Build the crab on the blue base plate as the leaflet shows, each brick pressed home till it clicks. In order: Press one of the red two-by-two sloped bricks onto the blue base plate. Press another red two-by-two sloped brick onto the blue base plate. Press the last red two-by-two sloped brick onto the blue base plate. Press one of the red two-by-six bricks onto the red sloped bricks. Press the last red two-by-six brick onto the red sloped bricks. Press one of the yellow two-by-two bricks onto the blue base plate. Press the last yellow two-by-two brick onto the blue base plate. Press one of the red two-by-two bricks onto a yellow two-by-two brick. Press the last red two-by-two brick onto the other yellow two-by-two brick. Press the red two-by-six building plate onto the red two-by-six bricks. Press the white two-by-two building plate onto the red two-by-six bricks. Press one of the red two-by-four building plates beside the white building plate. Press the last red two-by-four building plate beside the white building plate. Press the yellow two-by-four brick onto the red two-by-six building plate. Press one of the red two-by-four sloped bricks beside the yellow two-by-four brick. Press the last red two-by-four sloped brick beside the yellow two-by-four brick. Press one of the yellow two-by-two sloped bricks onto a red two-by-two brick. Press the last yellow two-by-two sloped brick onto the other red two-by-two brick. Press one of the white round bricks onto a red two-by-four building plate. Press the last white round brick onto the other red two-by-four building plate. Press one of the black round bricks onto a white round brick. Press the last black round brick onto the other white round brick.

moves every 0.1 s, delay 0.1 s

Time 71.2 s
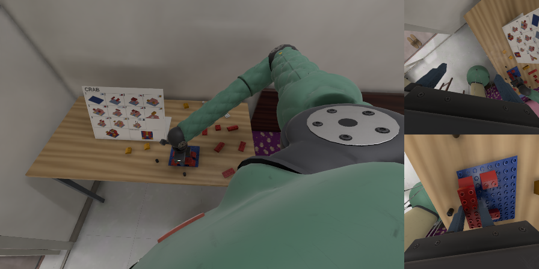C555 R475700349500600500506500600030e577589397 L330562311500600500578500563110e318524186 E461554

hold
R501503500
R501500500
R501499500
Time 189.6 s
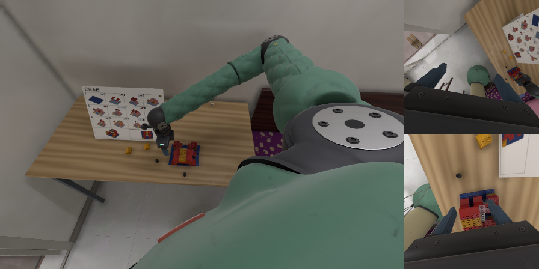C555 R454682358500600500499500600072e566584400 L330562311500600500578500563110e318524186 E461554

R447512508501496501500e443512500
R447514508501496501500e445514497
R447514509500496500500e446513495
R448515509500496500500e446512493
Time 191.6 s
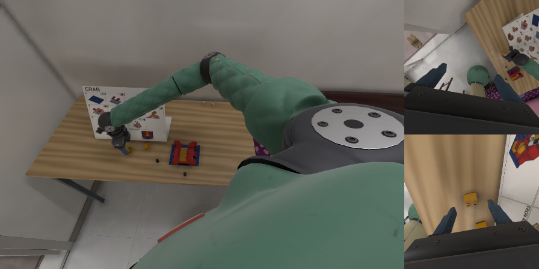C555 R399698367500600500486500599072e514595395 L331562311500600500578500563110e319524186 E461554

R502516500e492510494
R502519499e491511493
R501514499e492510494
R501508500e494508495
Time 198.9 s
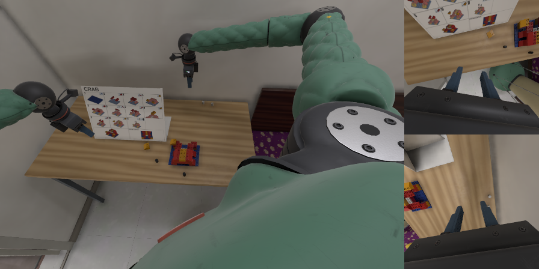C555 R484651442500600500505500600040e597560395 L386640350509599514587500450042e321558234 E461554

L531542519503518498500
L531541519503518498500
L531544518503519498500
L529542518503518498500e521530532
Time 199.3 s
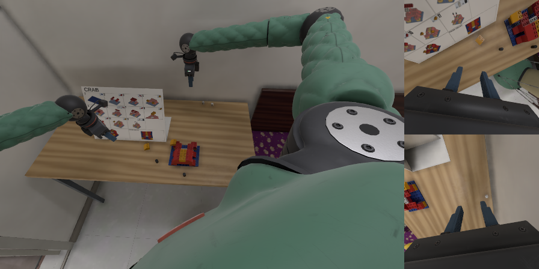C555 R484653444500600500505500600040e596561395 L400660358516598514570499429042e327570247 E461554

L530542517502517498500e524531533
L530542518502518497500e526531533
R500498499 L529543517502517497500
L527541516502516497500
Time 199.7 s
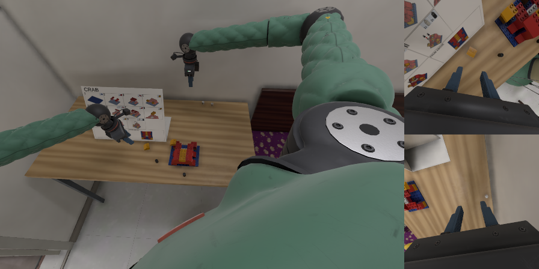C555 R484652444500600500505500600040e596561395 L412678367523597512549499413042e336582259 E461554

L524538513502514498500
L516529509502510499500
L508519504501505500500
L502508500
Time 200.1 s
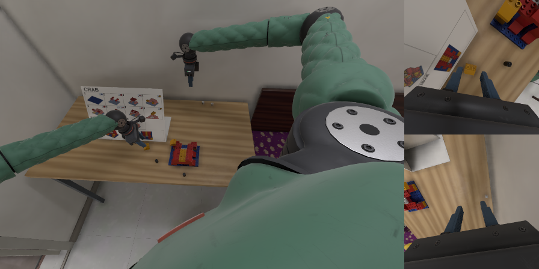C555 R484652444500600500505500600040e596561394 L422695372528596509530500405042e345594267 E461554

hold
hold
hold
hold
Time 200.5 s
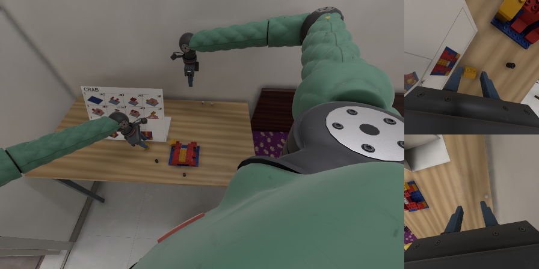C555 R484652444500600500505500600040e596561395 L422697373528596509529500404042e346595268 E461554

hold
R499498498 L500497499
L500497498
R499497498
hold
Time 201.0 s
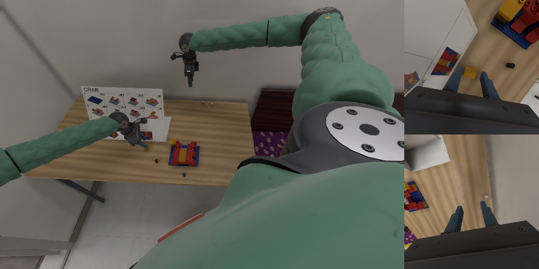C555 R484652444500600500505500600040e596561394 L422697373528596509529500404042e346595268 E461554

R499498498
L500498499
L500503499e506504506
L500512499e509508507
L500517499
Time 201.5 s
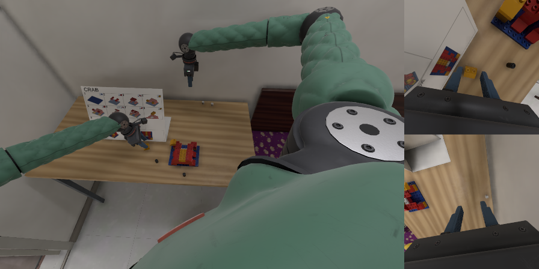C555 R484652444500600500505500600040e596561395 L422698373528596509529500404042e346595268 E461554

L500517499
L500512499
L499505499
hold
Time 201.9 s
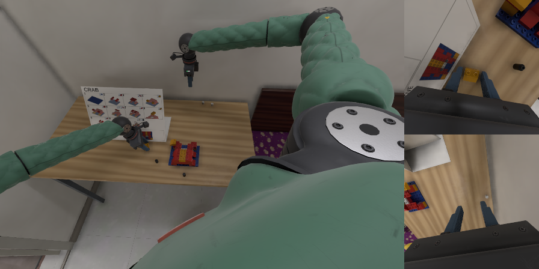C555 R484653444500600500505500600040e596561394 L422705373528596508529500404042e348599268 E461554

hold
hold
L500499499500500500460
L500499499500500500460
L501498499500500500460
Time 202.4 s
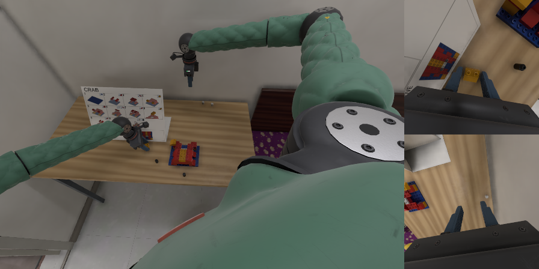C555 R484652444500600500505500600040e596561395 L422705373528596508529500404033e348599269 E461554

L500498498500500500490
L501493498500499500490
L502485499500497500490
L509477500501490500500
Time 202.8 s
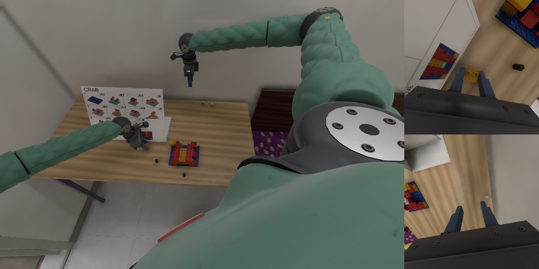C555 R484653444500600500505500600040e596561394 L423704373528596509530500405030e348599268 E461554

L519472500500479500500e501492507
L528472500500470500500e503494508
L530477501500467500500e507500509
L529483500500466499500e510508509
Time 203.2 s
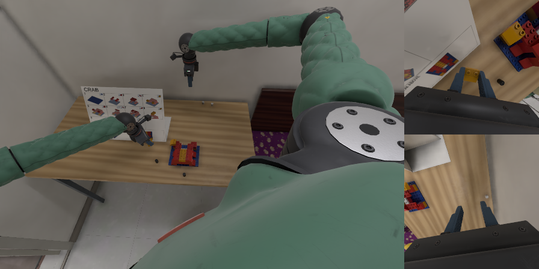C555 R484652444500600500505500600040e596561395 L431693374523596517559500419030e347595269 E461554

L529486500500465499500e513512510
L529488499500465500500
L529489500500466500500
L529490500500466500500
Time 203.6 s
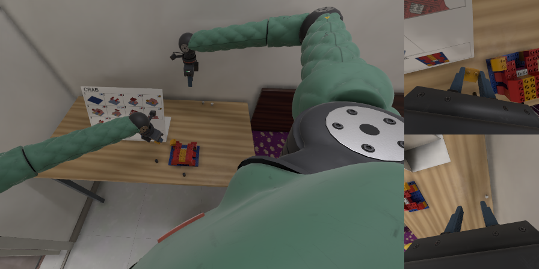C555 R483652444500600500505500600040e595561395 L443688374513596526591500458030e350598272 E461554

L528492498500466500500
L529491498501465501500e529522517
L528493498501465501500e532522518
L528494498500466500500e534523518
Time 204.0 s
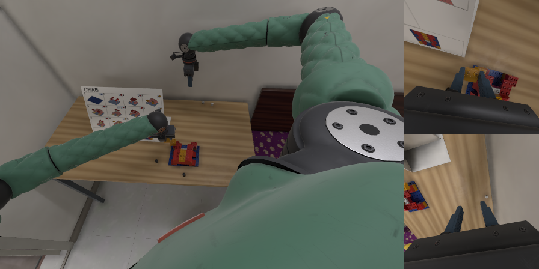C555 R483652444500600500505500600040e595561395 L455685374498596530600500506030e360607277 E461554

L528496497500466500500e537525517
L528496497500466500500e538524517
L529496497500466500500e541524516
L529497497500466500500e543524515
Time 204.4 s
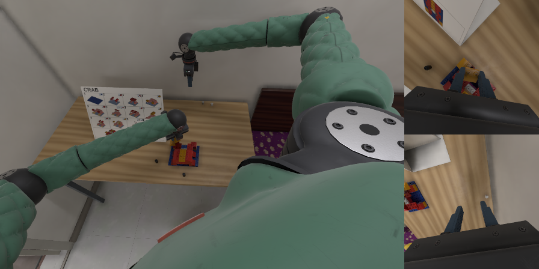C555 R483652444500600500505500600040e595561395 L467683373485596525585500553030e373617283 E461554

L529498496500466500500
L529500496501467501500
L529502496500467501500
L528505496500467500500e547522507
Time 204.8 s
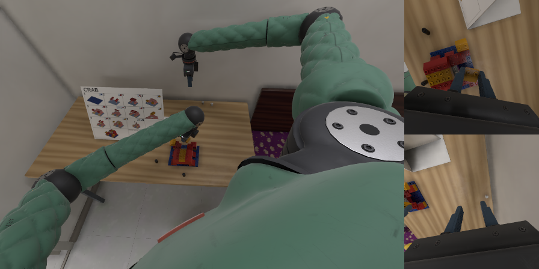C555 R483652444500600500505500600040e595561395 L479684372474596514549500587030e390627287 E461554

L528509496500468500500e546521505
L522511496501475501500e539518503
L514512497501484501500e527513500
L506509498500492500500e515506500
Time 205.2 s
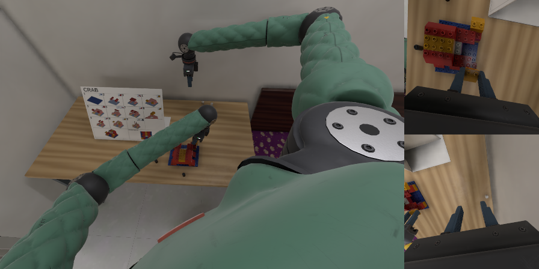C555 R483652444500600500505500600040e594561394 L489688371470595503510500599030e407637288 E461554

L502504498
hold
hold
L500499499
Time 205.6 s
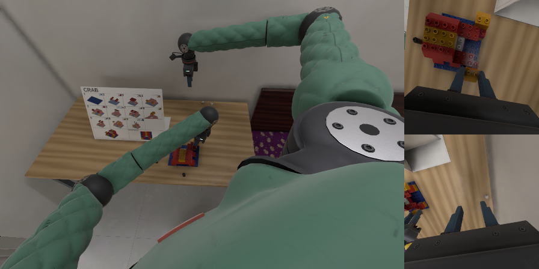C555 R483652444500600500505500600040e594561395 L490690371470596501506501600030e410639288 E461554

L500502499
L500507498501500500500
L499507498
L498504499
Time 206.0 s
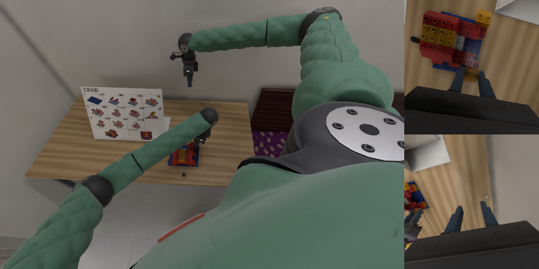C555 R483652444500600500505500600040e594561395 L490692371470595501506500600030e410639287 E461554

L498500500
L498500500
L498500499
L499499498
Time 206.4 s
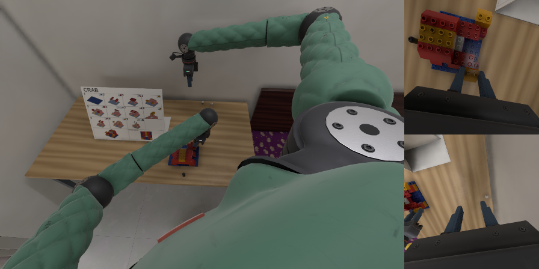C555 R483652444500600500505500600040e594561395 L489693371470596502506500600030e410640287 E461554

L499500497
L500501498
L500503499
L500505499
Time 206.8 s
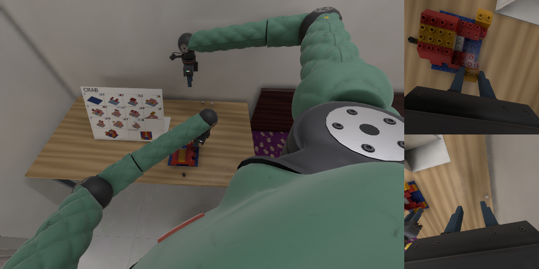C555 R483652444500600500505500600040e594561395 L489693371470595502506500600030e410640286 E461554

L500505499
hold
L500502499
L500500499
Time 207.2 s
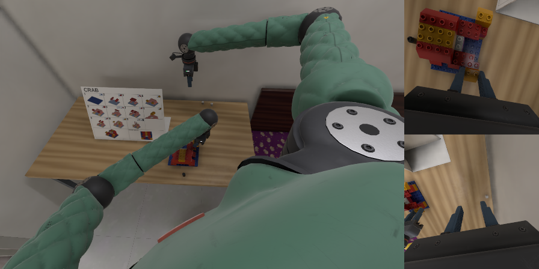C555 R483652444500600500505500600040e594561395 L489694372470595502506500600030e411640287 E461554

L500499499
hold
hold
R505504497500506500485 L500499498500500500510
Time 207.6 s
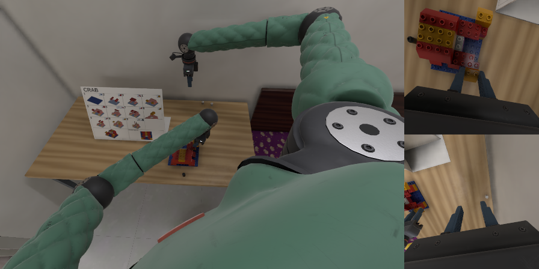C555 R483652444500600500505500600040e594561395 L489694371470595502506500600030e411640286 E461554

R510512496500513500500 L500497498
R518523497500522500500 L500489499
R524531500500530500500 L498479498500500499500e497492506
R529536502500535500500 L489471490500500498500e485492501
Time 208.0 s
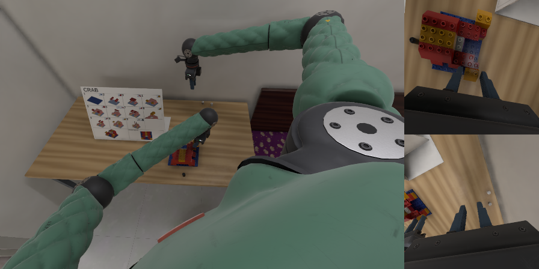C555 R488660443500600500529500596025e596563394 L489691371470595502506500600040e410640287 E461554

R528536504500535500500 L478469481500500497500e473496491
R527536505500534500500 L467477472500500496500e464502480
R527536508500535500500 L459486466500500496500e453495478
R528536510501535500500 L455494463499500497500e446488477
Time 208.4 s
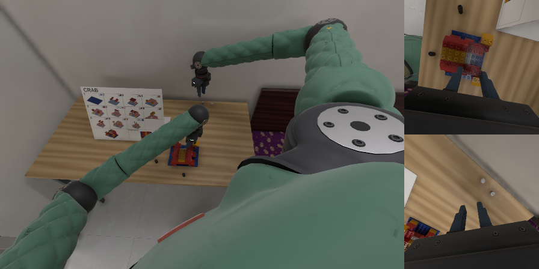C555 R499676446500600499572500570025e600567391 L479681362475597502506500600040e398639282 E461554

R528536512501535500500 L454495464499500497500e450490473
R529536513500534500500 L455498463499500496500e455497464
R526532513500530500500 L456498463499500496500e459500460
R519522511501522500500 L456499463499500497500e461498459
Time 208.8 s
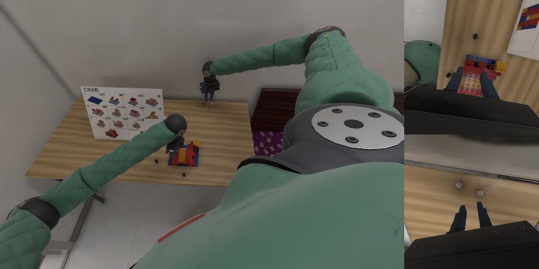C555 R512692452500600499596500526025e603572390 L460680348480598502506500600040e377636269 E461554

R511514508501514500500 L455499463499499497500e462497457
R505505505500507500500 L454499462499499496500e462495454
L456500463500500496500e465493453
L456501463500500496500e466491451
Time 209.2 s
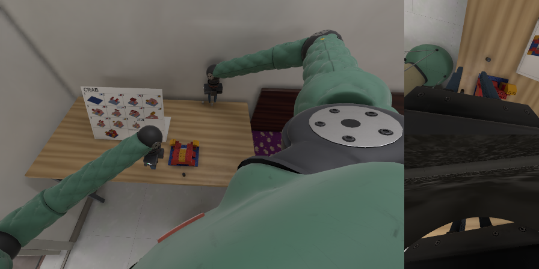C555 R516698455500600499600500508025e602575390 L442679333486599501506500600040e360634249 E461554

L456501463499500497500e469490450
L456501463499500497500e471488450
L456500463500500497500e472484448
L456501464500500496500e474482447
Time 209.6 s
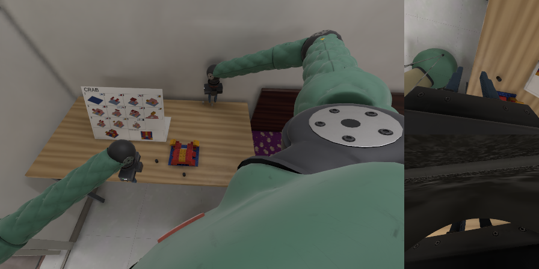C555 R516698456500600499600500508025e602575390 L423680318490600501506500600040e346630227 E461554

L455501463499500496500e477481446
L456502463499500496500e480480448
L457502464500500496500e486484446
L458502465500500497500e490485447
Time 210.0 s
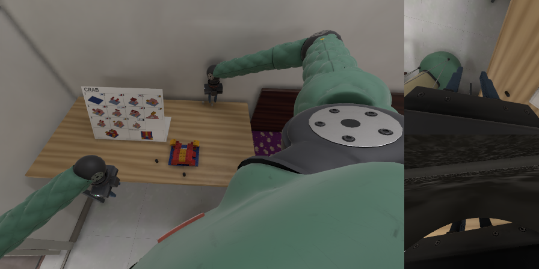C555 R517698456500600499600500509025e602575390 L405681303496600500506500600040e335622203 E461554

L462502467500500497500e492483454
L471501476500500498500
L481500485
L491499493
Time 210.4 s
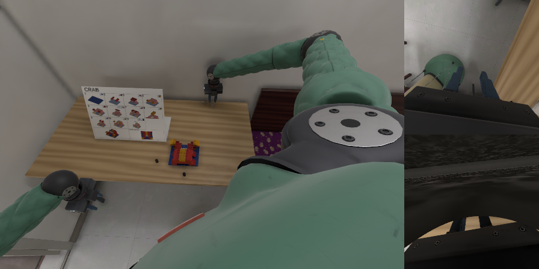C555 R517698457500600499600500509025e602575391 L391682293500600500506500600040e332615183 E461554

hold
hold
hold
R500497498 L500499498
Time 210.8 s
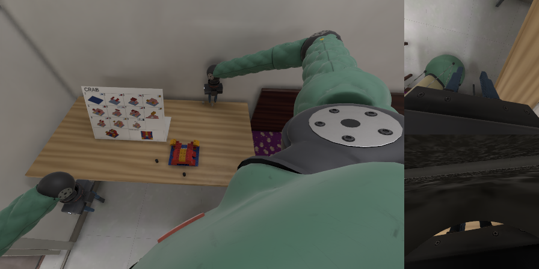C555 R517698456500600499600500509025e602575390 L390682291500600500506500600040e331613180 E461554

hold
R500497498 L500500498
R500497498
hold
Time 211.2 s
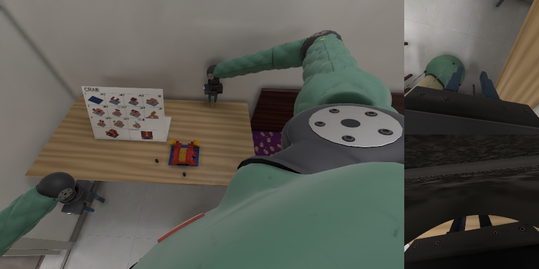C555 R517697456500600499600500509025e602575391 L390682291500600500506500600040e331613180 E461554

hold
R500507499
R500516499
R500520499e485511504
R500515500e485508505
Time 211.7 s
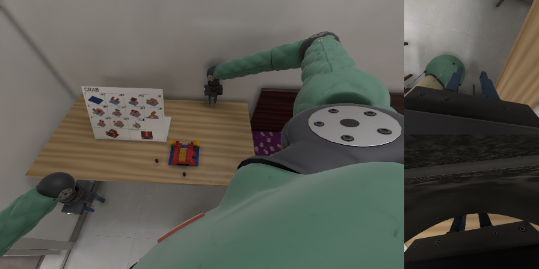C555 R517701456500600499600500509025e601577391 L390682291500600500506500600040e331613180 E461554

R500508499
L500499498
hold
hold
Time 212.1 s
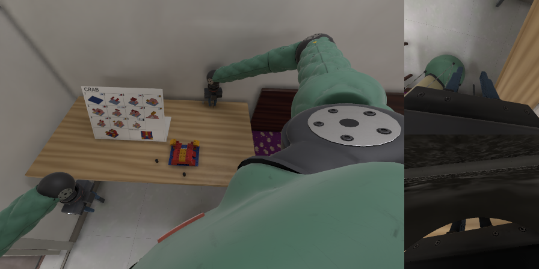C555 R517706456500600499600500509025e599578391 L390682291500600500506500600040e331613180 E461554

hold
hold
R500499499
R499499500
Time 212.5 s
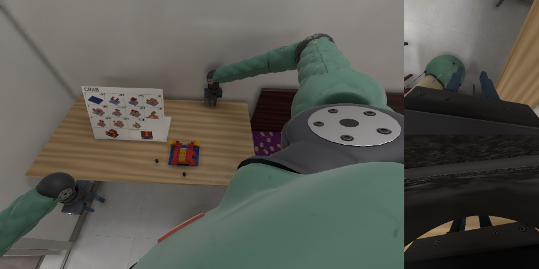C555 R517706456500600499600500509025e599578391 L390682291500600500506500600040e331613180 E461554

hold
R500498499
hold
hold
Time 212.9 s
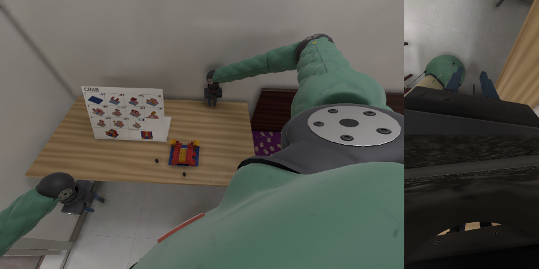C555 R517706456500600499600500509025e599578392 L390682291500600500506500600040e331613180 E461554

R500498498501500500475
hold
R500498499
hold
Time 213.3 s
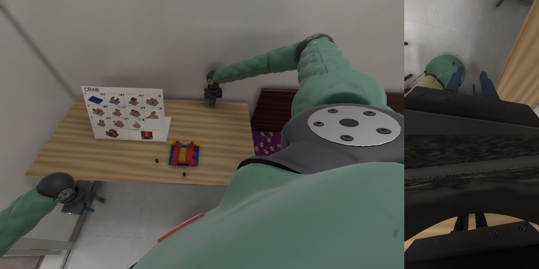C555 R517706456500600500600500509014e599578391 L390682291500600500506500600040e331613180 E461554

R498494496500498500500
R496488491500493500500
R491483482500484500500
R486482471500474500500
R482484464500467500500
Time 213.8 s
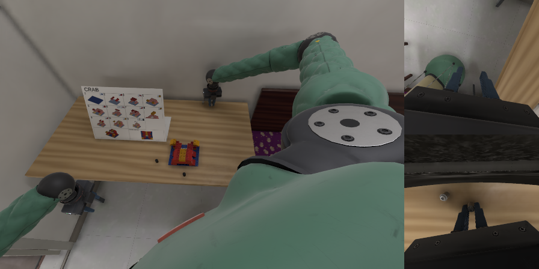C555 R515703453500600500598500520014e601576391 L390682291500600500506500600040e331613180 E461554

R480487461500465500500e497496502
R480490462499465500500e495496503
R480490462499464500500e494499503
R481491461500464500500e494500503
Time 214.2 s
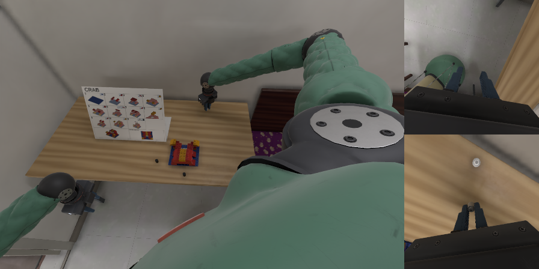C555 R507698438500600500577500564014e603574391 L390683291500600500506500600040e331613180 E461554

R481492461500465500500
R481492461500465500500
R480492462500465500500
R480493461500464500500
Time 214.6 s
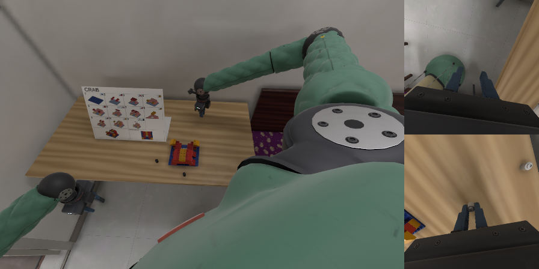C555 R499695422500600500535500594014e602573391 L390683291500600500506500600040e331613180 E461554

R480494461500465500500e484501507
R480494462500465500500e482500508
R480494462500465500500e481501508
R481494461500464499500
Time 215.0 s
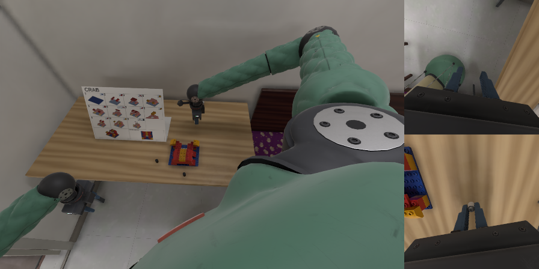C555 R490693407500600500484500599014e599573393 L390683291500600500506500600040e331613180 E461554

R481494462500465500500
R481495462500465500500
R480496461499465500500e473504509
R479495460500464500500e471502510
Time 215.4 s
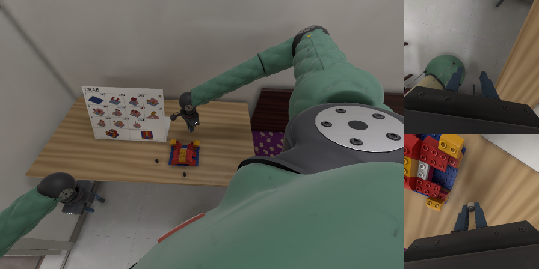C555 R483691391500600500437500577014e593574395 L390683291500600500506500600040e331613180 E461554

R481496462500465500500e470503509
R481496462500465500500e470502509
R482497463500467500500
R485497471500474500500
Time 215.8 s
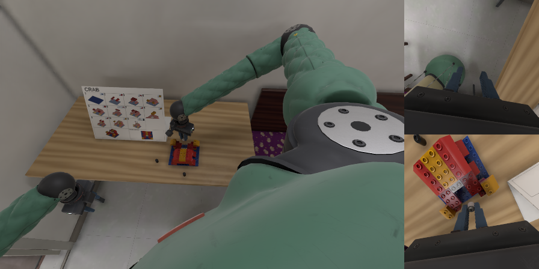C555 R474690375500600500406500535014e582574399 L390682291500600500506500600040e331613180 E461554

R490498478500481500500
R495499488500489500500
hold
hold
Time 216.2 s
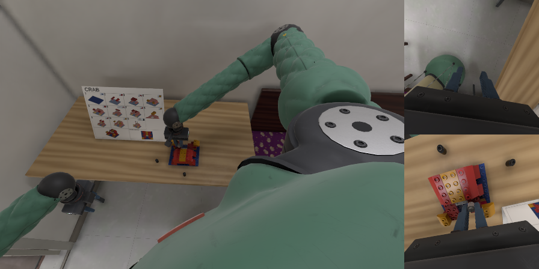C555 R470690366500600500400500506014e575575401 L390683291500600500506500600040e332613181 E461554

hold
hold
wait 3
R502504497
R503509495
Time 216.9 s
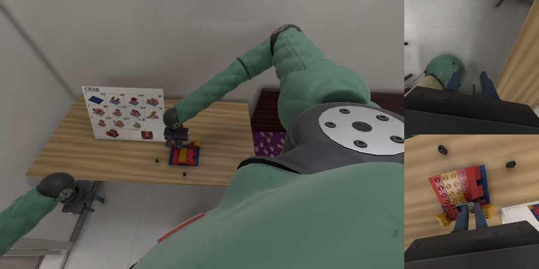C555 R469690366500600500400500506014e575575401 L390683291500600500506500600040e332613180 E461554

R501507496
hold
R499499499
R500499498
